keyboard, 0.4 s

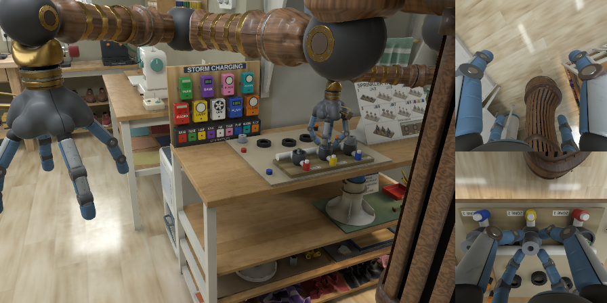R 401 535 1291, 1 100 0, -92 1 40, 46, tips 0 -33 179, 35 0 178, 0 33 179, -32 0 178. L -293 312 550, 0 100 0, -65 1 76, 195, tips 0 110 179, 110 0 179, 0 -110 179, -110 0 179. Camera 639, 0 41 91, 100 0 0

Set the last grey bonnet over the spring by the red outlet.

R> d1 r4 index -6 0 -1 middle 0 -2 0
